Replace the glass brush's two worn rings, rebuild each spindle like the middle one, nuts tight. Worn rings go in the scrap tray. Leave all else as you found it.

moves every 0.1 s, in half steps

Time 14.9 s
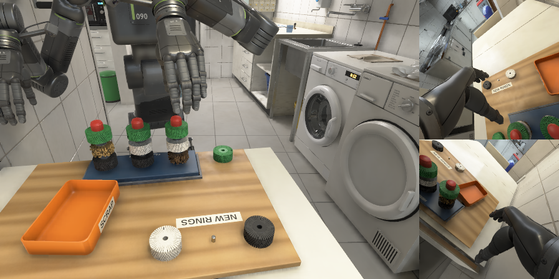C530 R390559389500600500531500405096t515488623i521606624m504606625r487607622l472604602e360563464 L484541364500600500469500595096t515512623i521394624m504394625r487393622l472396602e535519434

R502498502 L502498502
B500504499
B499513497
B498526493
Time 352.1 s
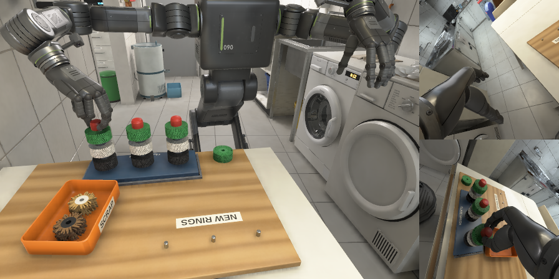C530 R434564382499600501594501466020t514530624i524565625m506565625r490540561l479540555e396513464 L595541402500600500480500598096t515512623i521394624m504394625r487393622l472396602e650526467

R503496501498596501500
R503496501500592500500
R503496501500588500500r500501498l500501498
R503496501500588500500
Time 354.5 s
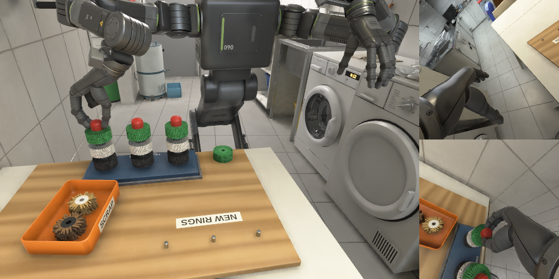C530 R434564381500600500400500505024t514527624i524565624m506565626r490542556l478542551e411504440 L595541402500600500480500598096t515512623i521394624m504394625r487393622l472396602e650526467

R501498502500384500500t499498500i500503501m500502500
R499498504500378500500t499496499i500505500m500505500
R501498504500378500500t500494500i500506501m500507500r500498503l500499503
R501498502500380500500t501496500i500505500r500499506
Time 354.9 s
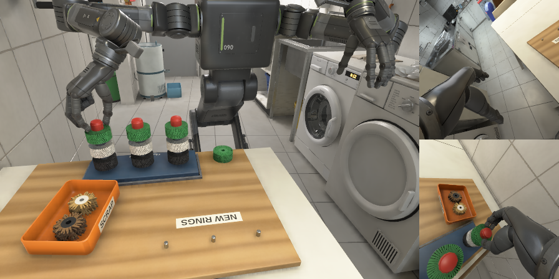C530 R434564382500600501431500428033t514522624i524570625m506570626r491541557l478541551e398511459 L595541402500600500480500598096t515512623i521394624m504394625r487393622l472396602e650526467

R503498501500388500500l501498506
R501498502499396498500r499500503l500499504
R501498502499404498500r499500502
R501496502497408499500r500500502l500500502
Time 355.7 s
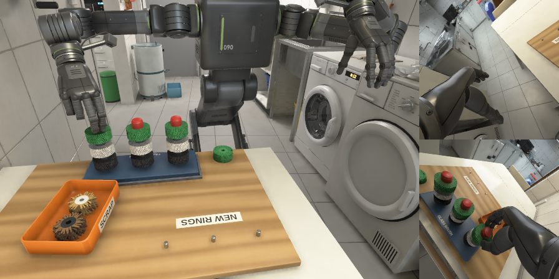C530 R434564382500600500554501416038t515520624i524573625m506573626r490541565l479539559e393517473 L595541402500600500480500598096t515512623i521394624m504394625r487393622l472396602e650526467

R503496501500408500500l500500501
R503496501500400500500e523472429
R503498501500392500500
R503498501500384500500e546470400
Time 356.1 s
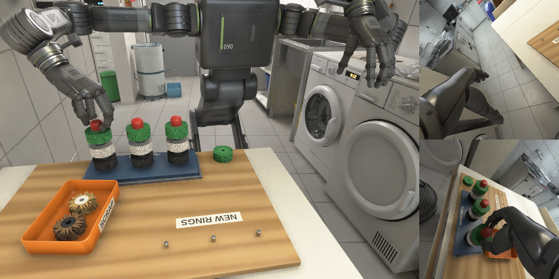C530 R434564382499600500598501479038t515520624i524573625m506573626r490541566l478539560e398512459 L595541402500600500480500598096t515512623i521394624m504394625r487393622l472396602e650525467

R503500501500378500500
R502494499500376500500e570478396
R503496501500392500500
R501496504500436500500
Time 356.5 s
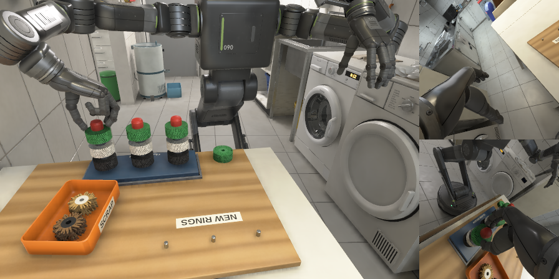C530 R434564381500600500580500559038t515520624i524573625m506573626r490541566l478539560e411508439 L595541402500600500480500598096t515512623i521394624m504394625r487393622l472396602e650526467

hold
hold
R501498502
Rt500504500i500497500m500496500
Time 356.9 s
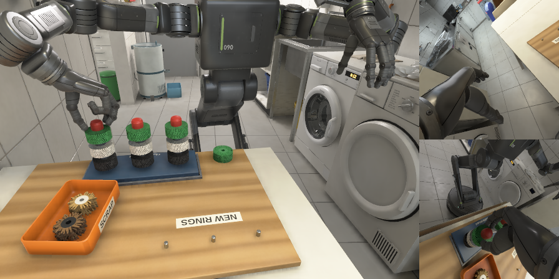C530 R434564382500600500574500567038t515520624i524573625m506573626r490541566l478539560e413508437 L595541402500600500480500598096t515512623i521394624m504394625r487393622l472396602e650526467

R503498501501504502500t500509500i500491500m500490500
R503498501501508502500t500512500i500489500m500488500
R501496502500512500500t500502500i500499500m500498499
R501496502498516501500t501506498i499499499m500498498r500500499l500500499
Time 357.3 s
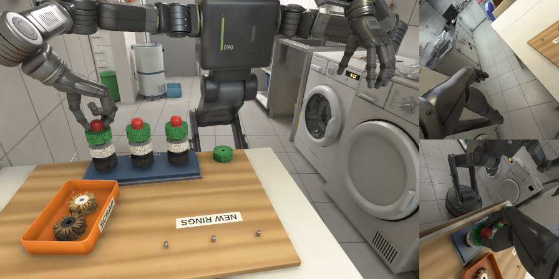C530 R434564382500600501578500563023t515527625i524565626m506565626r490541566l478539560e412508438 L595541402500600500480500598096t515512623i521394624m504394625r487393622l472396602e650526467

R501498502498526501500t502512496i499496498m500495497r500500497l501500497
R501498502500544500500t502514496i499494498m500493497
R501496504500576500500t501511497m500494498r500500497l501501497e456504557
R501496504498604501500r500500497l501500498
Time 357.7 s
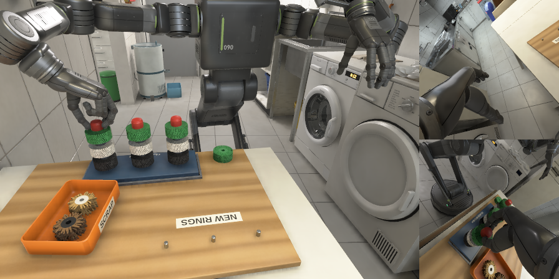C530 R434564381499600501594501534021t515529624i524566625m507565625r490541563l479540557e406509445 L595541402500600500480500598096t515512623i521394624m504394625r487393622l472396602e650526467

R501496504497616499500t501512497i499494499m499494498l500500498
R501496504497616499500t502513497m499493498r500500497l500500498
R501496502497610499500l500500498
R503496501498602501500i499493498r500501497l500501498
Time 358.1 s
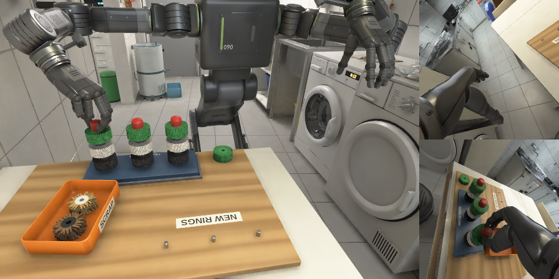C530 R434564382499600500593501462021t514529624i524566625m506565625r490540560l479540554e396514465 L595541402500600500480500598096t515512623i521394624m504394625r487393622l472396602e650526467

R503496501498594501500l500501498
R503498501499592498500
R503498501499590498500r499501498l500501498
R503496501500588500500
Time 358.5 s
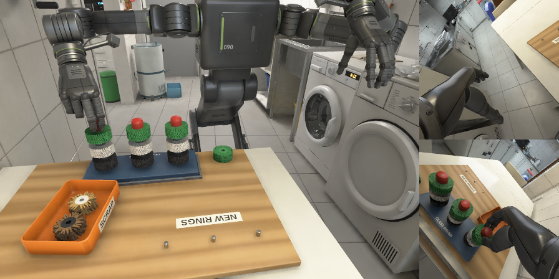C530 R434564382500600500541500409021t515529624i523565625m506565625r490541557l478541552e393517475 L595541402500600500480500598096t515512623i521394624m504394625r487393622l472396602e650526467

R500496500500588500500
R500498500500592500500
R502498499498598501500
R502498499498604501500
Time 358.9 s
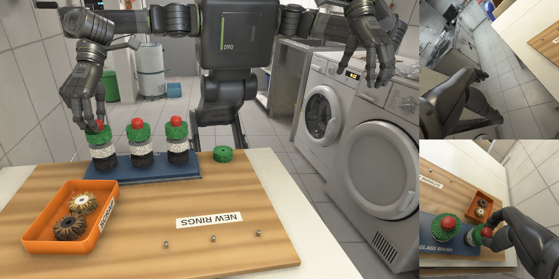C530 R434564382500600500477500403021t515529624i524565625m506565625r490542556l478542551e394516471 L595541402500600500480500598096t515512623i521394624m504394625r487393622l472396602e650526467

R500498500500610500500e531464416 Le499500498
R500496500500614500500
R500496500501620502500
R500498500503618501500t501515496r500501500
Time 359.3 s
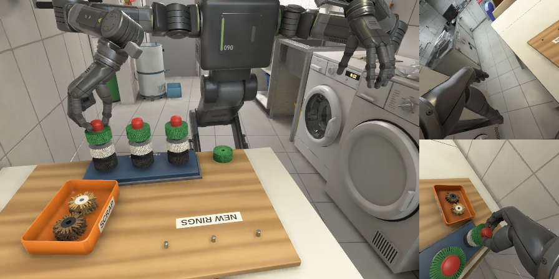C530 R434565382500600499413500450021t515529624i523565625m506564625r490542556l478542551e402509452 L595541402500600500480500598096t515512623i521394624m504394625r487393622l472396602e650526467

R500496500503620501500e562474409
R498496501501608502500
R499496503501568502500
R499496503500526500500
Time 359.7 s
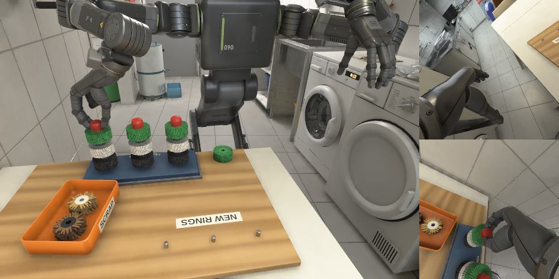C530 R434564381499600500402499518021t514529624i523565625m506564625r490543556l478542551e412506438 L595541402500600500480500598096t515512623i521394624m504394625r487393622l472396602e650526467

hold
hold
R499498503502494499500t502511497i500496499m500496499
R499498503502482499500t500503500i500499500m500499500
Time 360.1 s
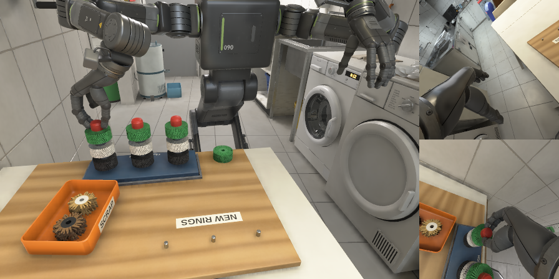C530 R434564382499600499402499520021t514528624i523565625m506564625r490543556l478542551e412506438 L595541402500600500480500598096t515512623i521394624m504394625r487393622l472396602e650526467

R499496503500442500500t500499500i500501500m500501500
R499498503499402498500t499499500i500502500m500502500e451508561
R499498503501382497500t499498500i500503500m500502500
R501498504502376499500t499498500i500503500m500503500
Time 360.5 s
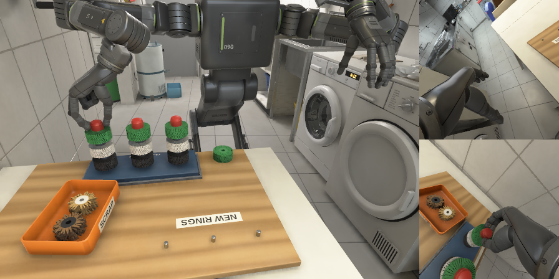C530 R434564382500600500408500460026t514526625i524567625m506566625r490543556l478542551e404508449 L595541402500600500480500598096t515512623i521394624m504394625r487393622l472396602e650525467

R501498502500378500500t500494499i500506500m500506500r500499502l500499501
R503498501498382501500m500506500r500499504l500499504
R501498502498390501500t501496500l500499503
R501496502499398498500r500499506l501499505
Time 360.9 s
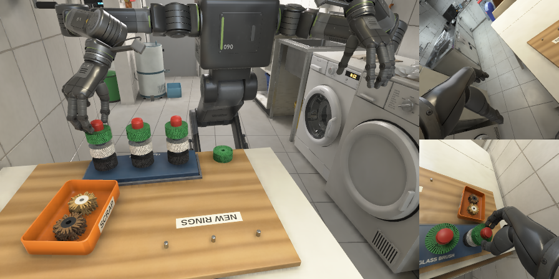C530 R434565382499600501469500405037t514520624i524572625m506572625r490542559l478541554e395515469 L595541402500600500480500598096t515512623i521394624m504394625r487393622l472396602e650525467

R501496502499404498500i500501501l500500503
R502496499499408498500r500499505l500500503e495516529
R502498499499412498500r500500502
R502496499499412498500r500500502l500500501
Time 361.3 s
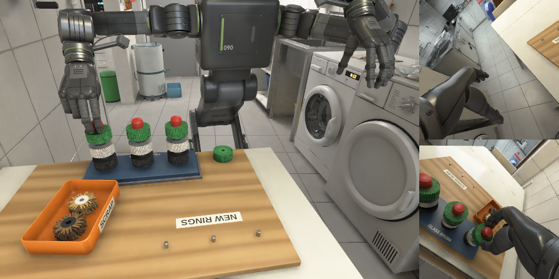C530 R434565382499600501535501406039t514520625i524573626m506573625r490540565l478540557e393518475 L595541403500600500480500598096t515512623i521394624m504394625r487393622l472396602e650526467

R502494499499410498500l501500501
R500498500500412500500
R501498502500406500500e514474442
R503498501500398500500l500499501 Le498502501
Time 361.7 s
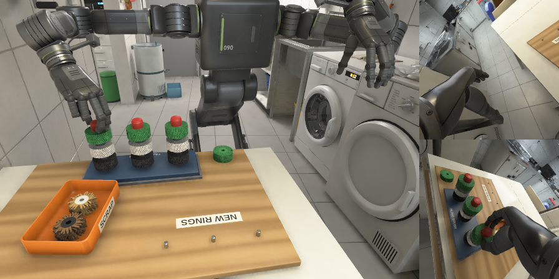C530 R434565382499600501585501447038t514520625i524573626m506573625r490541566l479540558e395515467 L595541402500600500480500598096t515512623i521394624m504394625r487393622l472396602e650525467

R504496501500390500500e537464409 Le497504497
R503500501500382500500
R502492499497378499500
R503498501500376500500e571480398
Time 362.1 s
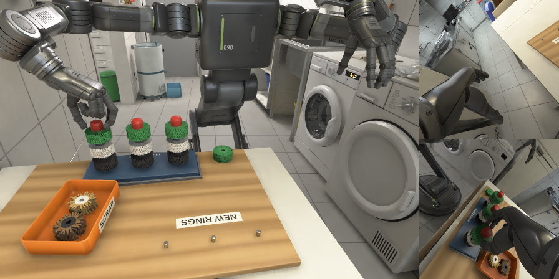C530 R434564382500600500596500527038t514520625i524573626m506573625r490540566l478539559e405509447 L595541402500600500480500598096t515512623i521394624m504394625r487393622l472396602e649526467

R503498501501400502500
R503496503501444502500
hold
hold
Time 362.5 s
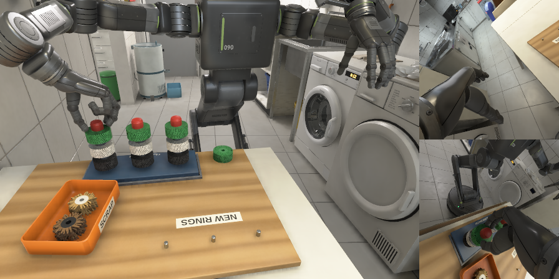C530 R434564382500600500574500567038t514520625i524573626m506573625r490540566l478539559e413507437 L595541402500600500480500598096t515512623i521394624m504394625r487393622l472396602e649526467

R499498503
R501498502500502500500t501506500i500494500m500495500
R503498501500506500500t501511500i500488500m500489500
R501496502500510500500t500512500i500488500m501488500
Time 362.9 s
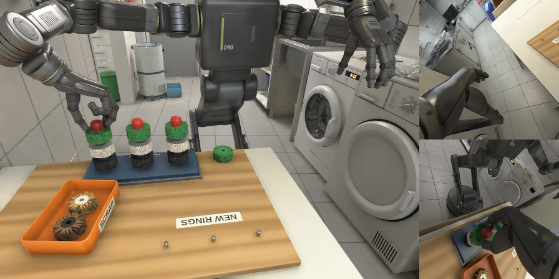C530 R434564382500600500575500566028t515525625i524568626m506568626r490540566l478539559e412507437 L595541402500600500480500598096t515512623i521394624m504394625r487393622l472396602e649526467

R501496502500512500500t500507499i499496499m500497499
R501496502500518500500t501515495i499493497m500494497r500500497l501500498
R501498502500528500500t503525491i498488495m499489494
R501496502500548500500t504525490i498487495r500500497l501501497
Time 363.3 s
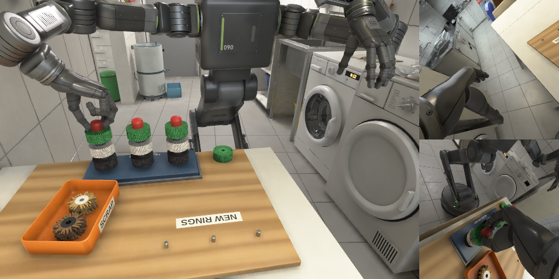C530 R434565382500600500582500557021t514529624i524564625m506565625r490540565l479539558e410508440 L595541402500600500480500598096t515512623i521394624m504394625r487393622l472396602e649526467

R501496504498580501500t504525491i498486496m500487495r500500497
R501496504498604501500m500487495l501500498e441512587
R501496504498614501500r500500497l500500498
R501496502500612500500t505525491i497486495l500500498
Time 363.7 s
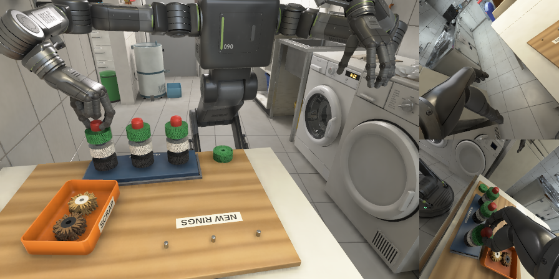C530 R434565382499600500599501490019t514530624i525563626m506564625r490540561l479540555e400511456 L595541402500600500480500598096t515512623i521394624m504394625r487393622l472396602e649526467

R501496502499606498500r500500497l500500498
R503496501498602501500
R503496501498594501500r500501497l500501498e482528561
R501496502498590501500
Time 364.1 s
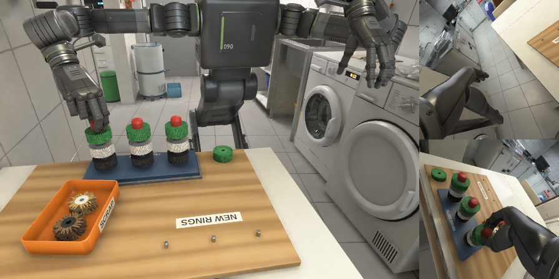C530 R434565382499600500567501426019t514530624i525563625m506564625r490540558l479540553e394516472 L595541402500600500480500598096t515512623i521394624m504394625r487393622l472396602e649526467

R501496502500588500500
R501496502500588500500
R500496500500590500500t505526490r499502499l500501499
R500496500498594501500
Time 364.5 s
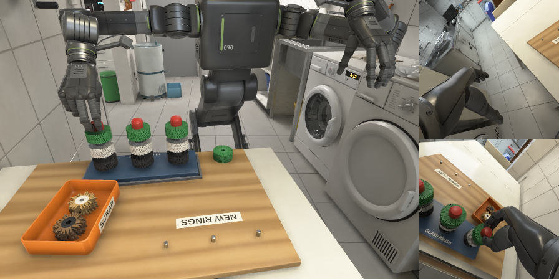C530 R434565382500600501509501400019t515530624i525563625m506564625r490542556l478541551e393517474 L595541402500600500480500598096t515512623i521394624m504394625r487393622l472396602e649526467

R500496500498598501500
R500496500498588501500e514478442
R500496500500572500500
R500496500500560500500e519474449 Le503498501
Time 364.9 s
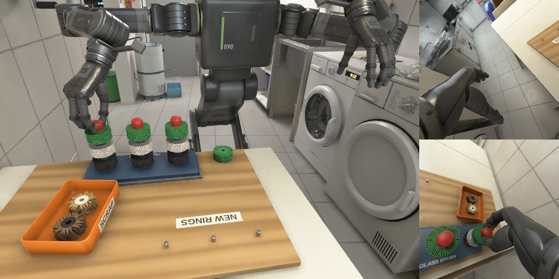C530 R434565382500600500450500413019t514530624i525563625m506564625r490543556l478542551e396514465 L595541402500600500480500598096t515512623i521394624m504394625r487393622l472396602e649526467

R500496500500554500500
R498494501500546500500t507526491
R498496501500532500500
R498496501500522500500t509526490
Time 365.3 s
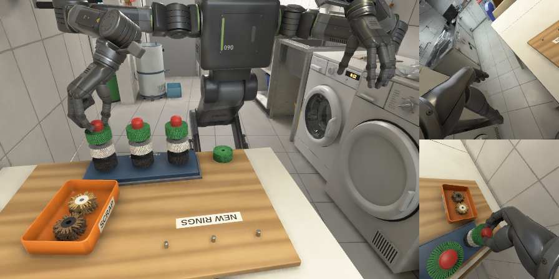C530 R434565382500600500425500433019t513529624i525562625m506564625r490543556l478542551e399510457 L595541402500600500480500598096t515512623i521394624m504394625r487393622l472396602e650526467

R499496503500518500500
R499496503500518500500
R498496501500520500500
R498496501500520500500
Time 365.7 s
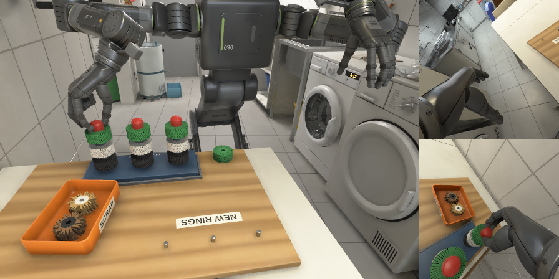C530 R434565382500600500419499442019t513529624i525562625m506564625r490543556l478542551e401509454 L595541402500600500480500598096t515512623i521394624m504394625r487393622l472396602e650526467

R499496503500518500500
R499496503502518499500t510527490
R498496501502518499500
R498496501500520500500
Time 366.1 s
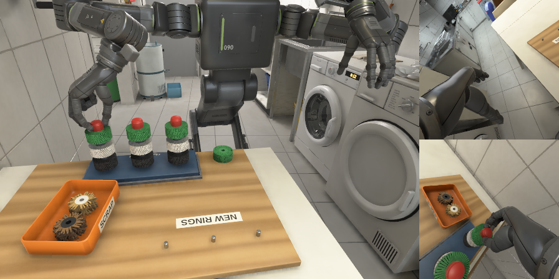C530 R434565382499600500411500454019t513529624i525562625m506563625r490543556l478542551e403508451 L595541402500600500480500598096t515512623i521394624m504394625r487393622l472396602e650526467

R499496503500520500500
R499496503500520500500
R501498502500498500500t511528490
hold
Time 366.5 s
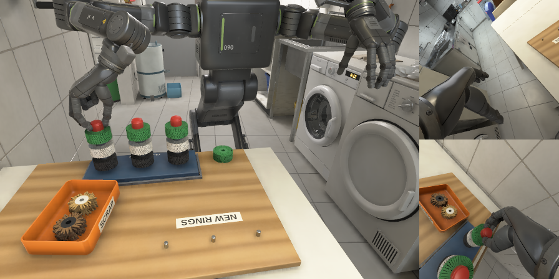C530 R434565382499600500408499462019t513529624i525562625m506564625r490543556l478542551e404508449 L595541402500600500480500598096t515512623i521394624m504394625r487393622l472396602e650526467

hold
hold
hold
R501496502t509522492i497489496m499491496
R499494503t503509498i499496499m500496499
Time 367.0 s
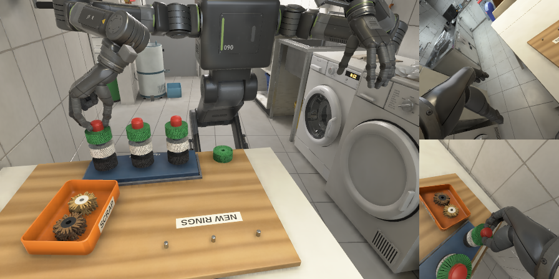C530 R434565382499600500409499459019t515529624i525563625m506564625r490543556l478542551e404508449 L595541402500600500480500598096t515512623i521394624m504394625r487393622l472396602e650526467

R499492503t500499500i500501500m501500500
R501488502t500499500i500501500m500501500
R501472502t500499500i500502500m500502500
R501454502t500499500i500502500m500503500
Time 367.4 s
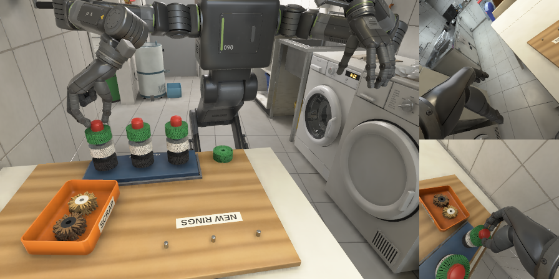C530 R434561382499600500409499460023t514527625i525565625m506565625r490543556l478542551e403508449 L595541402500600500480500598096t515512623i521394624m504394625r487393622l472396602e650526467

R503430501t501496500i500505500m500505500r500500501l500500501
R503412503t501491500i500510500m500510500r500498504l500498504
R501404504t501487500i499514500m500514500r500499503l500499503e506468500
R501404504t500484500i499517500m500517500r500498506l501498505e506466500
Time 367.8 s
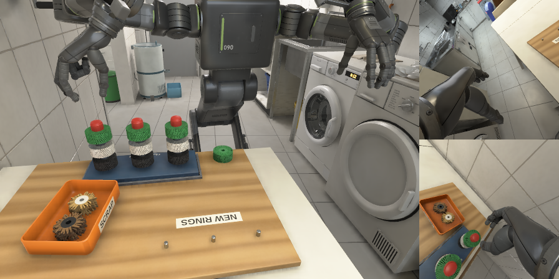C530 R434543382499600500409499460047t515516625i525577625m507578625r490541559l478541554e404503450 L595541402500600500480500598096t515512623i521394624m504394625r487393622l472396602e650526467

R501412502t500486500i499515500m500514500l500500503
R501430502500498500500r500500504l500500503
R501458502500486500500r500500502l501500502
R501482502500474500500r500500502
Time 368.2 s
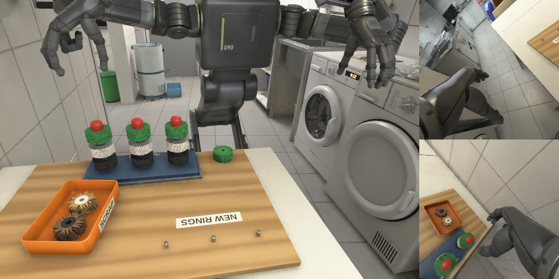C530 R434531382500600500411500454070t515505625i524589625m507589625r490540564l478540558e405499450 L595541402500600500480500598096t515512623i521394624m504394625r487393622l472396602e650526467

R501496502500468500500r500500502
R501502502500470500500l500500501
R501514504499480498500
R501522504l500499501
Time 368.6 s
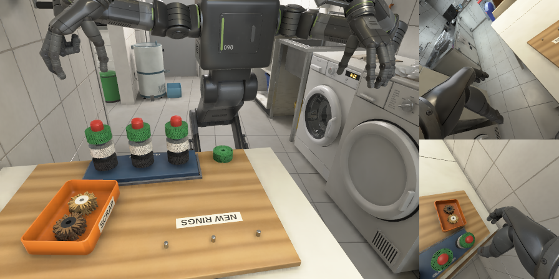C530 R434533382500600500421500439070t515504625i524589625m507589625r490541566l478540559e402502454 L595541402500600500480500598096t515512623i521394624m504394625r487393622l472396602e650526467

R503516501
R503504501
hold
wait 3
R499496504
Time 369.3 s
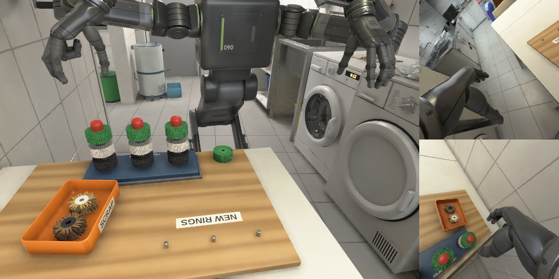C530 R434535382501600500421500439070t515504625i524589625m507589625r490540566l478539559e401503454 L595541402500600500480500598096t515512623i521394624m504394625r487393622l472396602e650526467

hold
hold
hold
hold
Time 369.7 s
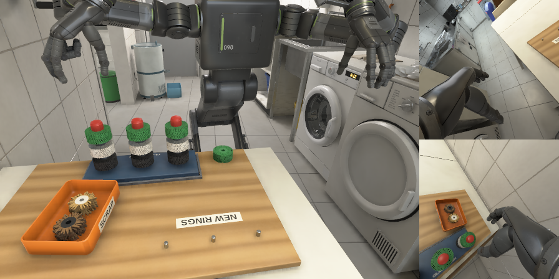C530 R434535382501600500421500439070t515504625i524589625m507589625r490540566l478539559e401503454 L595541402500600500480500598096t515512623i521394624m504394625r487393622l472396602e650526467

hold
hold
hold
hold
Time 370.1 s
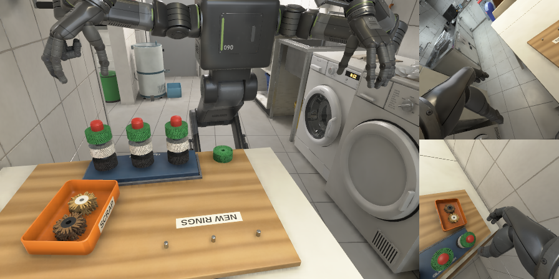C530 R434535382501600500421500439070t515504625i524589625m507589625r490540566l478539559e401503454 L595541402500600500480500598096t515512623i521394624m504394625r487393622l472396602e650526467

hold
hold
hold
hold
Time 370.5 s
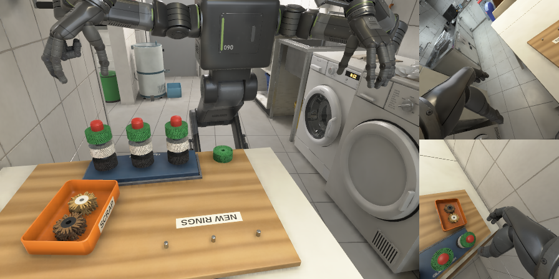C530 R434535382501600500421500439070t515504625i524589625m507589625r490540566l478539559e401503454 L595541402500600500480500598096t515512623i521394624m504394625r487393622l472396602e650526467

done
